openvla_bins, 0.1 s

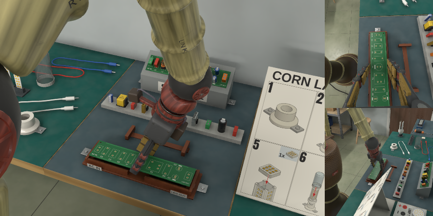R -49 119 828, -36 63 69, 35 -59 73, 55. Camera 1520, 2 -78 -63

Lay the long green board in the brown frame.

128 129 129 128 128 128 98
